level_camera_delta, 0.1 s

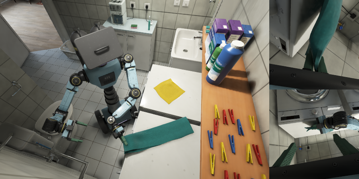R -379 909 304, 82 57 -6, 7 -1 100, 100. L -99 1055 265, 56 19 -80, 41 -91 7, 6. Camera 1975, -2 81 59, 100 3 0

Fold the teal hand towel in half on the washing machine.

R500500500 L504475500494499516494
